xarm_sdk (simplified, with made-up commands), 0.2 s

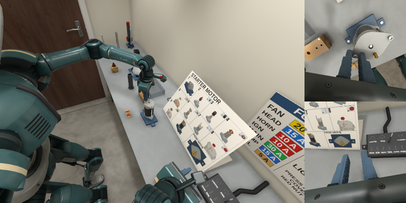R 533 -331 198, 75 19 -64, 24 -97 -1, 24. L 540 113 145, 0 0 -100, -64 -77 0, 14. Base. Camera 352 -404 673, 28 64 -71, 93 -37 3
right.set_servo_cartesian([533.1, -330.6, 197.5, -179.5, -50.4, 13.4])
right.set_gripper_position(186)
left.set_servo_cartesian([540.0, 112.8, 145.0, 179.8, 0.0, -39.5])
left.set_gripper_position(106)
base.move(0.0, 0.0, 0.0)

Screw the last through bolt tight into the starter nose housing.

left.set_servo_cartesian([540.1, 112.8, 145.0, 179.8, 0.0, -39.5])
left.set_gripper_position(0)
base.move(0.0, 0.2, 0.0)
